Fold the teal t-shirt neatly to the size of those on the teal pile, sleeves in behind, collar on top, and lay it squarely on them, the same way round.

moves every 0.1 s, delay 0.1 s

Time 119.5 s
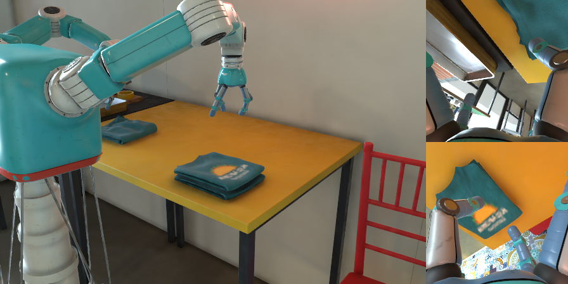C521 R514587546500600500579500439048t500469623i596500608m500530623r404500609e495516477 L392601638460588526573548452100t500557623i596500608m500444623r404500608e354532657

L528499502500508500500
L528499502500508499500e522500491
L527498503500508499500
L527498503500508500500
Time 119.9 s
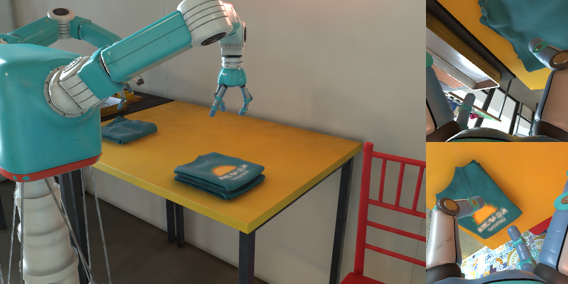C521 R514587546500600500579500439048t500469623i596500608m500530623r404500609e495516477 L405601639463588530567548443100t500557623i596500608m500444623r404500608e363533653

L527499503501508500500
L526500503501508500500
L518506501
L510512499
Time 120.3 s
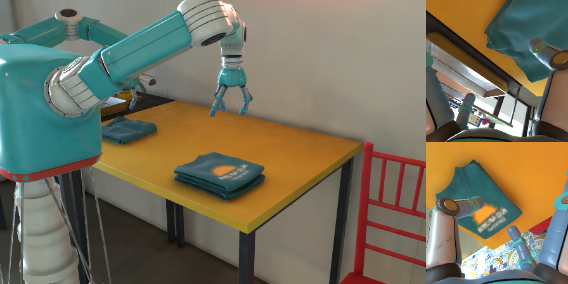C521 R514587546500600500579500439048t500469623i596500608m500530623r404500609e495516477 L416602640466588535560548436100t500557623i596500608m500444623r404500608e371535649

L506516499
L505516498
L503509499
hold
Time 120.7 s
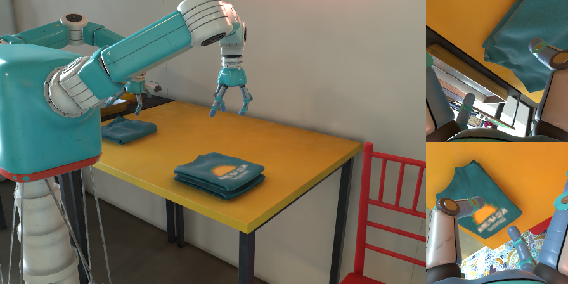C521 R514587546500600500579500439048t500469623i596500608m500530623r404500609e495516477 L419608640466588535560548436100t500557623i596500608m500444623r404500608e374539648

hold
hold
R495500503t500503499m500496499 L495494501500496497500
R490502506500500501500t500506498i498500501m500491497r502500502 L491489502500491494500
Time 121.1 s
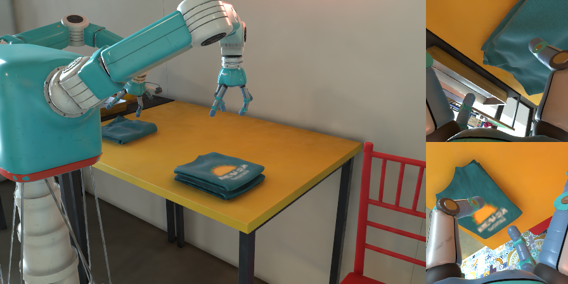C521 R513587546500600500579500439047t500470623i596500608m500530623r404500609e495516478 L419608640467588534562547438100t500557623i596500608m500444623r404500608e372538649

R486503508t500502499i499500500m500497499r499500500 L489486503500489493500
R486503509t500504499i499500501m500494498r502500502 L489486503500488494500
R486504510501500500500t500500501i502500499m500500501r500500499 L490487503500488494500
R484504511t500503499i499500501m500495499r501500501 L490487504500489494500
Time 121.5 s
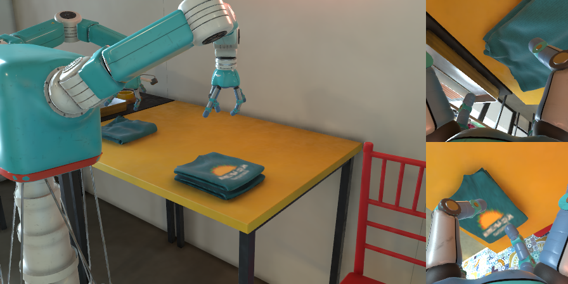C521 R508589551499600501579501439036t500475622i596500609m500524621r406500610e496516481 L415603642470591528576540450100t500557623i596500608m500444623r404500608e365535653

R482504512501500501500t500498501i500500499m500504502r498500498 L489487504501489494500
R482505513i501500499r497500497 L489487503501489494500
R481506513 L489487503500488494500
R480506513501500501500r497500497e498497517 L489487503500488494500
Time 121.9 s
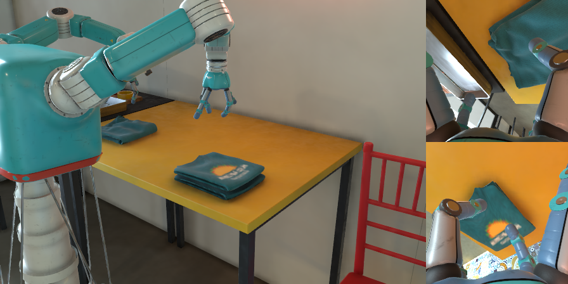C521 R500592557498600501579502439040t500473623i594500611m500527623r406500611e496515487 L410598643474594524587533464100t500557623i596500608m500444623r404500608e358532655

R478506515 L489487503500489494500
R478506515 L489487503500489494500
R477507516500500501500 L489490503500487495500
R477507516501500501500 L488493502501485496500
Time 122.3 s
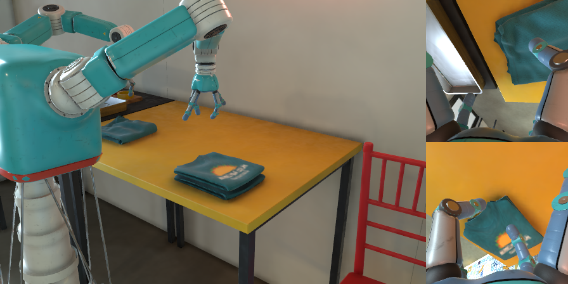C521 R491595564497600502579503439041t500473623i595500610m500527623r406500610e496514495 L406593645479596519595525480100t500557623i596500608m500444623r404500608e350530657

R476507517501500501500 L488495501501484497500
R475508517501500501500 L488494501500484497500
R475508518501500501500e494499524 L487494501500484497500e485494501
R475508518501500501500e493499525 L487495501500484497500
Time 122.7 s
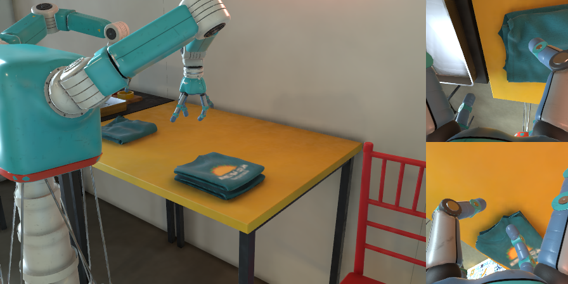C521 R481599572496600503579505439041t500473623i595500610m500527623r406500610e494515505 L401592646479597515598521503100t500557623i596500608m500444623r404500608e343528658

R475507518501500501500e493501525 L488495501501484497500
R474507518501500501500e493503525 L488495501501484497500
R474508518501500501500e492503524 L487495502500484496500
R475508518501500501500e491504525 L487495501500484496500
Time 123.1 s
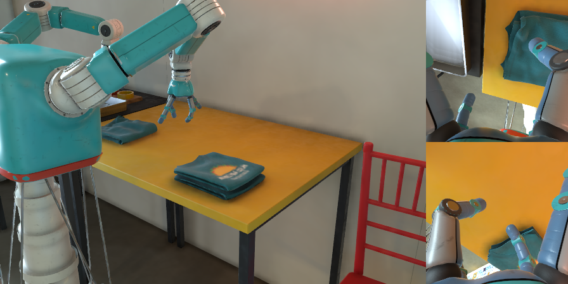C521 R471603581495600504579507439041t500473623i595500610m500527623r406500610e491515516 L396590647481598510595516527100t500557623i596500608m500444623r404500608e337526659

R475508518501500501500e490505525 L487494501500484497500
R474508518501500501500e489504524 L488494501501484497500
R475508517501500501500e488504523 L488495501501484497500
R475507517501500501500 L487494501500484497500
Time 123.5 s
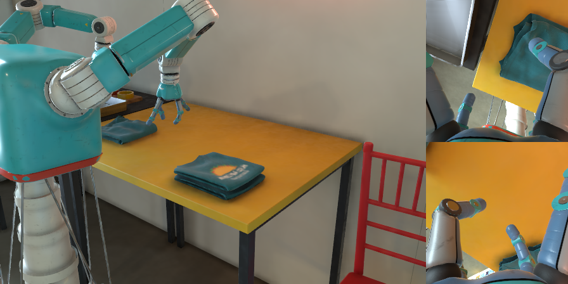C521 R460607589493600505579509439041t500473623i595500610m500527623r406500610e487517527 L391588648483598507586511549100t500557623i596500608m500444623r404500608e329526659

R476507517501500501500 L487494501500484497500
R476507517501500501500 L488495501501484497500
R477507516501500501500 L488495501501484497500
R478507515501500501500 L487494501500484497500
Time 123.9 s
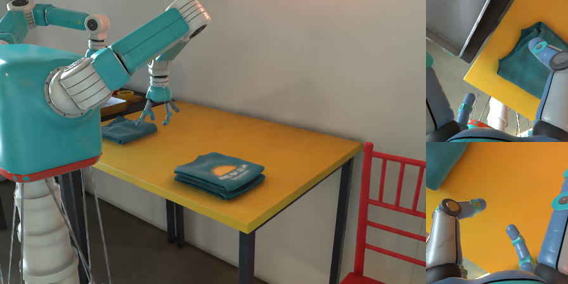C521 R451611597492599506579510439041t500473623i595500610m500527623r406500610e482520537 L386587648487599504573507568100t500557623i596500608m500444623r404500608e322525659

R479506515 L487494501500484496500
R479506514501500501500 L487495501501484497500
R480506513 L488495501501484497500
R482505513501500501500 L488494501500484497500
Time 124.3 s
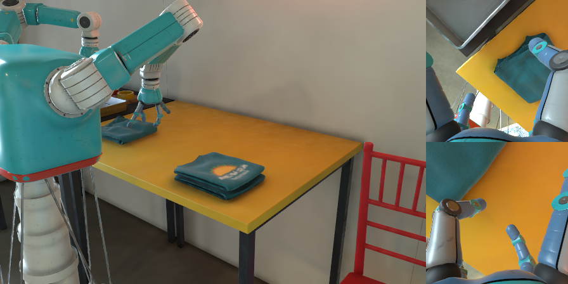C521 R443614603491599507578512439041t500473623i595500610m500527623r406500610e478523543 L381585649490600502557504582100t500557623i596500608m500444623r404500608e316525658

R483505512 L487494501500484497500
R483505511 L487495501500484497500
R484504510501500501500 L487495501501484497500
R486503510e488504510 L487495501501484497500
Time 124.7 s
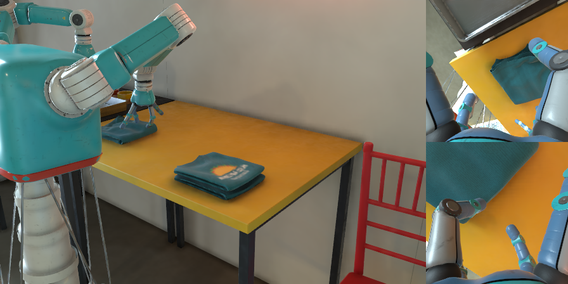C521 R435617609490599508578513439041t500473623i595500610m500527623r406500610e472527550 L376583650495600500533502594100t500557623i596500608m500444623r404500608e306525655

R488503509 L488494501500484496500
R489502508 L488495501500485497500
R493501504 L492497500500491498500
hold
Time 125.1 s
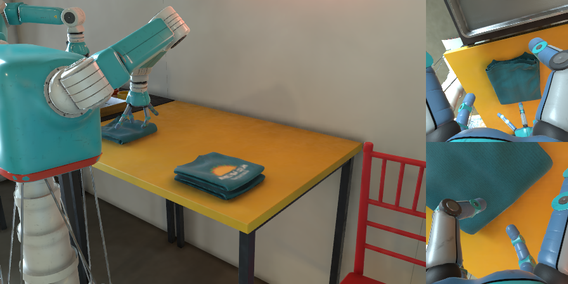C521 R431618613489599508578513439041t500473623i595500610m500527623r406500610e468529553 L372582651500600500514500599100t500557623i596500608m500444623r404500608e299525653

hold
hold
R499501500
R499503500
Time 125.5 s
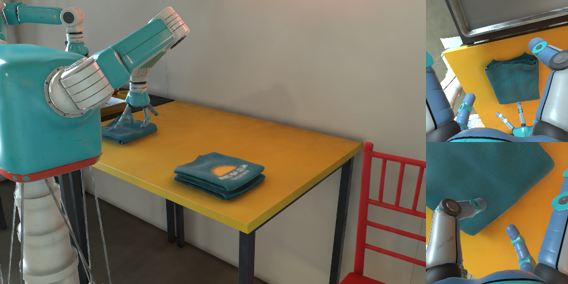C521 R431618613489599509578514439041t500473623i595500610m500527623r406500610e468529553 L372582651500600499514501599100t500557623i596500608m500444623r404500608e299525653

R500505499
R500506499
R499508499
R499508500
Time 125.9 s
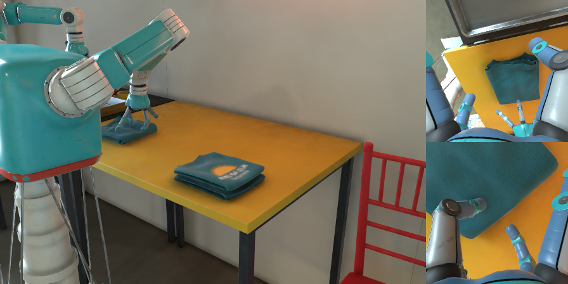C521 R431621613489599509578514439041t500473623i595500610m500527623r406500610e468530554 L372582651500600499514501599100t500557623i596500608m500444623r404500608e299525653

R500508500
R500508500
R499508499
R499507499 L499498500
